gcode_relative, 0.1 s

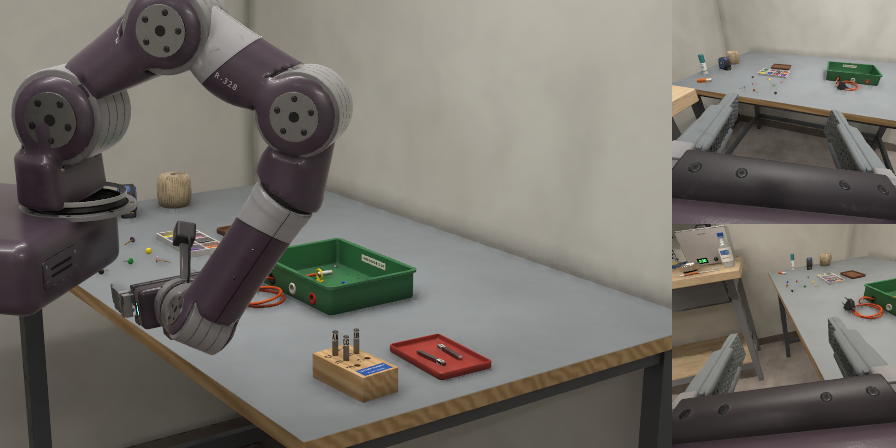R 240 -200 141, 79 60 -11, 61 -79 7, 91. L 303 250 179, 89 -44 -7, -45 -88 -17, 94. Base. Camera -1064 -773 595, 94 24 -26, 24 -97 0

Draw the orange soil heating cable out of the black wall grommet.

T1 G91 G1 X14.6 Y-4.0 Z-6.8 A-3.5 B3.4 C-2.3 S87.0
